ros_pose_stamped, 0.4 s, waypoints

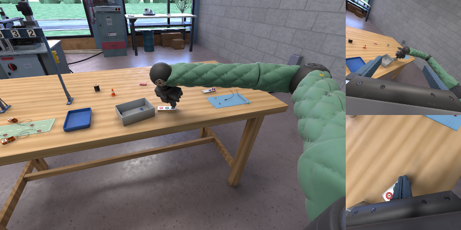R 751 -350 33, 27 -39 -88, -82 -57 0, 0. L 594 181 328, 37 -92 -11, -86 -38 35, 110. Camera 139 -40 449, 73 -37 -57, -45 -89 0
right_pose: {position: {x: 0.7506, y: -0.3502, z: 0.0333}, orientation: {x: 0.860, y: -0.447, z: 0.218, w: 0.113}}
right_gripper: {position: 0.0002}
left_pose: {position: {x: 0.5942, y: 0.1812, z: 0.3275}, orientation: {x: 0.680, y: -0.303, z: 0.477, w: 0.467}}
left_gripper: {position: 0.1100}

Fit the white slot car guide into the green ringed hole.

right_pose: {position: {x: 0.7517, y: -0.3480, z: 0.0462}, orientation: {x: 0.860, y: -0.447, z: 0.219, w: 0.112}}
right_gripper: {position: 0.0000}
left_pose: {position: {x: 0.5941, y: 0.1811, z: 0.3276}, orientation: {x: 0.679, y: -0.304, z: 0.478, w: 0.467}}
